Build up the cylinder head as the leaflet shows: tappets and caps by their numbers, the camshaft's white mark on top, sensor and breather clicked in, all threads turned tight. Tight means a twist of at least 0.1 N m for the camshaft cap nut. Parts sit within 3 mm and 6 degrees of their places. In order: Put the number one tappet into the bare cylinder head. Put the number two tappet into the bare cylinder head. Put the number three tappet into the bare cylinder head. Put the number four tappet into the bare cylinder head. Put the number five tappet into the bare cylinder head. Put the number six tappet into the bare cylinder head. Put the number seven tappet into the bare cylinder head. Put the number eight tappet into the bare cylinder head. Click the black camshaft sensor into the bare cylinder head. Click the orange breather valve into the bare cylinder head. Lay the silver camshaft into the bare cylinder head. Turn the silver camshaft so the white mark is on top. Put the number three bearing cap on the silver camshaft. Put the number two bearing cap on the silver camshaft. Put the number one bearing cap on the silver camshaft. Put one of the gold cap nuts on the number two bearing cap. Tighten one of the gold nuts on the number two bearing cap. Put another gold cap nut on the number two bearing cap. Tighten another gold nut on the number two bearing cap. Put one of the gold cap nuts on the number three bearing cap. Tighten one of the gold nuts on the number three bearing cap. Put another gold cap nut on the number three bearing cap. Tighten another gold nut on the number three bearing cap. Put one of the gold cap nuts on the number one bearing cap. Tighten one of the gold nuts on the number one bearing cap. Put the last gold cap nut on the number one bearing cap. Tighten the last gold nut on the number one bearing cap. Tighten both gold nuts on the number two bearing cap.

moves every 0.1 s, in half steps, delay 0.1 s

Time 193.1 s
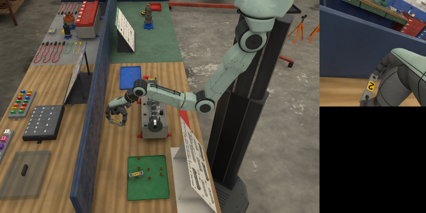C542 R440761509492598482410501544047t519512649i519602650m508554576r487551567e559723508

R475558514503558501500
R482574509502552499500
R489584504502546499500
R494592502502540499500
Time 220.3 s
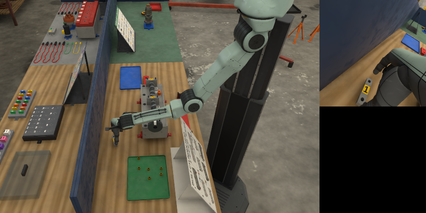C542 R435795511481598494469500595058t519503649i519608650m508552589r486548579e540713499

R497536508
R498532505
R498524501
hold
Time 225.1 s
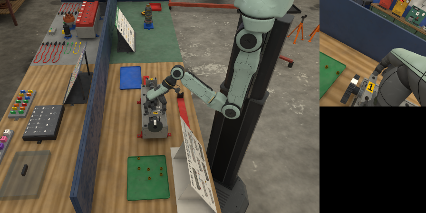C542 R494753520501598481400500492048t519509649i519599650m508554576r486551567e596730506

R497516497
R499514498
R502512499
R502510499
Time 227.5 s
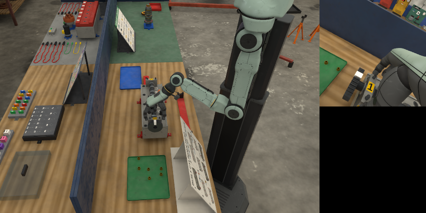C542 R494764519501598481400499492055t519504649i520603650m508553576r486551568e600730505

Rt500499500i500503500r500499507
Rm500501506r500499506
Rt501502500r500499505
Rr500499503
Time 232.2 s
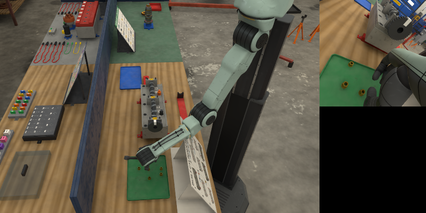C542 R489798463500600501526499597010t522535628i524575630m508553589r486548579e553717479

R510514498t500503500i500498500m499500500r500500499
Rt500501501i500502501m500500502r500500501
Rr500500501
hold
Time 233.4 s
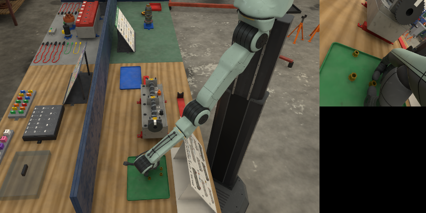C542 R488810462500600501532500595007t522537629i524575630m508553590r486548580e543709472

hold
Rt500501500i500499500
Rt500504500i500495500
hold
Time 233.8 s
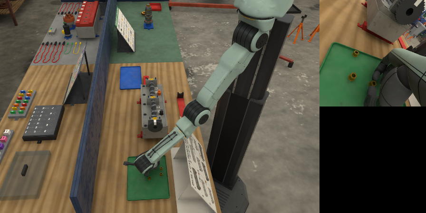C542 R488810462500600500532500595007t522538629i524575630m508553590r486548580e544709473

Rt500504500i500495500
Ri501495500
Rt500499499i500498499r500500499
Rt501503498i501496498m500500497r500500497
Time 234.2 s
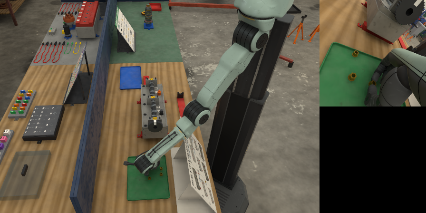C542 R488810462500600500532500595001t522541629i524570631m508553590r486548580e544709473

R500498500t501506496i501494496m500499496r500500496
R500484500
R500468500t500508497i501493497m500500496r500500496
R499452503500496500500m500500496
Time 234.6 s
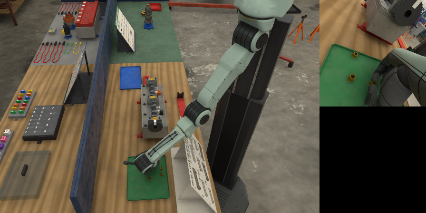C542 R488807462500600500532500595000t523542627i524569630m508552586r486548576e545710473

R497440508500490500500m500500496r500500497
R486430520500484500500m500500496r500501497
R478424532500480500500m500500496r500501497
R467424549502478499500
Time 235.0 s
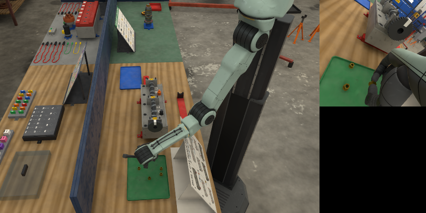C542 R485793465500600500523500597000t522542628i524569630m508552581r486549572e552716479

R453430569502476499500m500500497r500501497
R443438581500474500500
R440450589500474500500m500501498r500501498
R437458592503476501500r500501498
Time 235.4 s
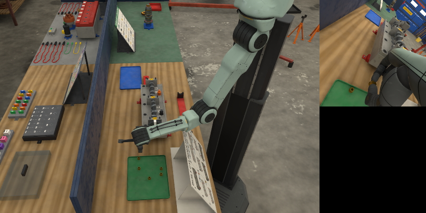C542 R475779480500600499505501600000t522542628i524569631m508552577r486550569e555719486

R438464596503476501500
R447464602503476501500
R459464607503474501500
R476462612501474502500
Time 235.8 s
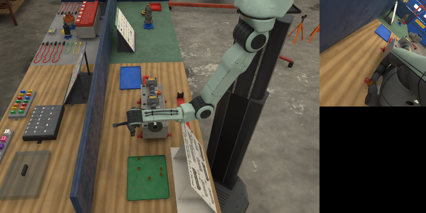C542 R463770501501600499487501599000t522542628i524569631m508553577r486551567e553720494

R492462614501474502500
R507462613503474503500
R523464611503474503500
R539464607503474501500
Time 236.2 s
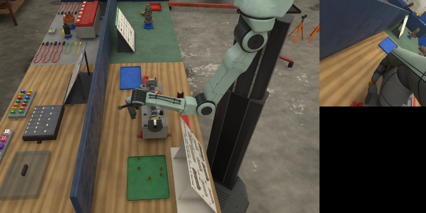C542 R462762526500600500467500594000t522542628i524569631m508553577r486551567e558723503

R552466602503476501500
R559470599501476502500
R561474599500476500500
R562484596502474499500
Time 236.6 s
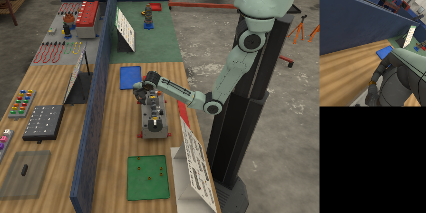C542 R473755549500600499449500586000t522542628i524569631m508553577r486551567e571727510

R560500595502472499500
R547520574503476501500t501506498i501492496m500501499r500501500
R526536539503484501500
R509536512502492499500
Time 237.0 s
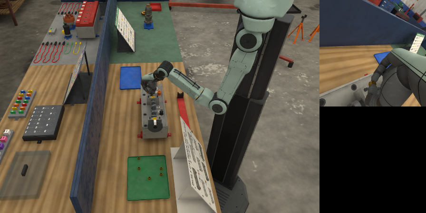C542 R484757567499600500434500575000t522542628i524569630m508554576r486552567e581728513

hold
R499504498
hold
hold
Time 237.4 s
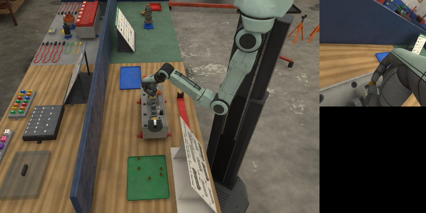C542 R485760567500600500432500574001t522542628i524569630m508554576r486552567e583729513

R499502498505500502500
R499506496508500505500
R499512496508500505500
R499514498506500504500
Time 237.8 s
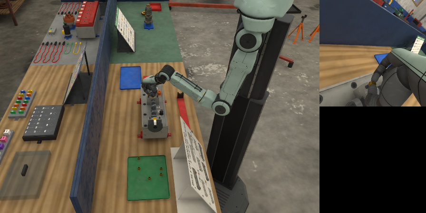C542 R484761567497600504432495574001t522542628i524569630m508554576r486552567e585729512

R500516500
R500516500
R500510500
hold
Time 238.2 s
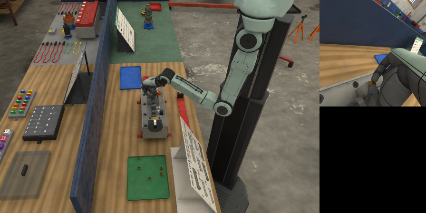C542 R484764567496600506432493573001t523542628i524569630m508554576r486552567e587729510

hold
Rt501503499i501496498
R500502500500498500500t500499500i500499500
Ri500501500
R500500500500502500500t500499500
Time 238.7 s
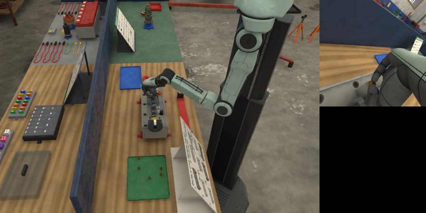C542 R484764567496600506432493573001t523541628i524569630m508554576r486552567e587729510

R501500502497502497500t500499500i500501500
R501500502492500497500t500499500i500501500
R501498502492500497500t500496500i500504500
R501496504494500496500i499504499
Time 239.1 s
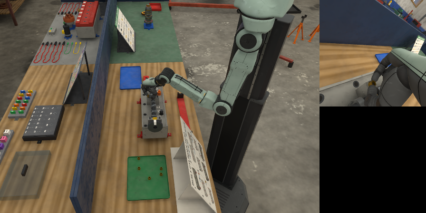C542 R484764567498600503432496574004t523540628i524570631m508554576r486552567e585729511

R511498511t500498500m500500501r500500501
R518498519497500499500i500502500m500499506r500498505
R509500522t500501501m500498509r500499506
R489500517m500498509r500499506
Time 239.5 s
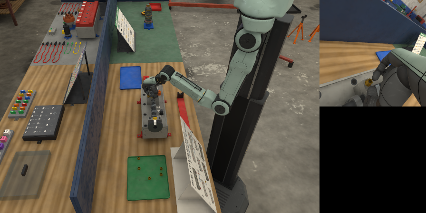C542 R486764569500600500432500574008t523537628i524574630m508554577r486552568e585729512

R469500491m500500507r500499506
R458500462m500500505r500499505
R480500452r500498505
R507500457t509503499
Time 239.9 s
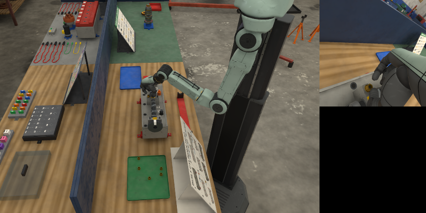C542 R483764569500600500432500574009t513536629i524575630m508552587r486550576e581728513

R532502494t505503498
R544502530t501501499
R525502548
R491500538i499497499
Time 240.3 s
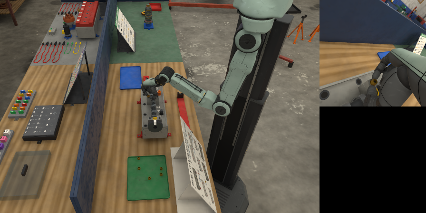C542 R486764566500600500432500573008t523538628i524578631m508552589r486548579e586729511

R460498502m500500501
R451500467
R478502453
R506502455t509501501
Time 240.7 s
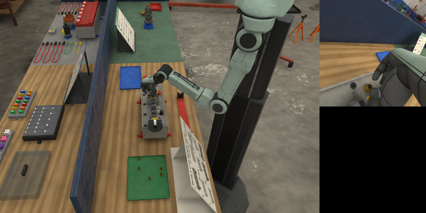C542 R483764569500600500433500574007t513537628i524575630m508552589r486548579e581728514

R531502491t509502499
R543502529t502501500
R523502545i500498499
R491500538t499500500i501497499
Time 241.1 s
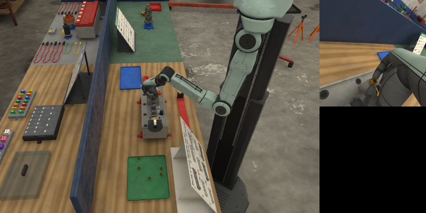C542 R487764566500600500432500573008t524538628i523577631m508552590r486548579e586729511

R460498502t499500500i500499500
R451500467
R478502453
R506502455t509502500
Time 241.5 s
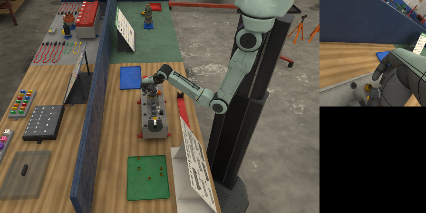C542 R483764569500600500432500574008t513536629i524575631m508552590r486548579e581728514

R533502492t507503499
R544502530t502501500
R525502548t501500500i500498499
R491500540t499499500
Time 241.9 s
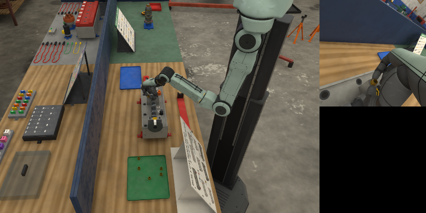C542 R486764566500600500432500573007t523538629i523577631m508552590r486548579e586729511

R463498503
R453500466
R477500451t502501500
R506500455
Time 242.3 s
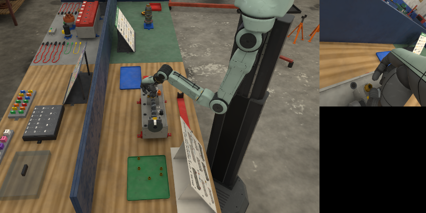C542 R483764569500600500432500574008t513536629i524575630m508552590r486548579e581728513

R535502495t506503499
R546502532t501501500
R525502548
R494500541t499500500i500497499
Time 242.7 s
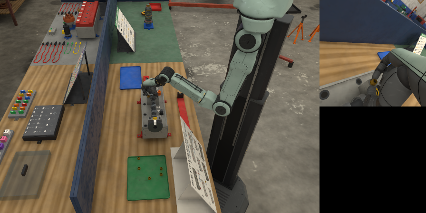C542 R487764566500600500432500573008t523538629i524577631m508552590r486548579e586729511

R483498523
hold
R497502499
hold
